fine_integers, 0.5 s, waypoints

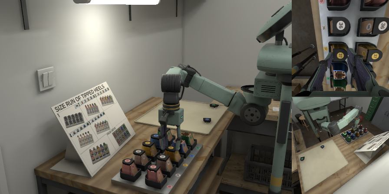R 479 373 946, 0 0 -100, 100 1 0, 42. Base. Camera 83 1337 1451, 44 -85 -29, -89 -46 -2
47927,37296,94596,22051,22330,-11,4161,0,0,0

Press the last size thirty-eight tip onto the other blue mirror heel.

47888,37277,94597,22048,22336,7,5681,5,-1,-1
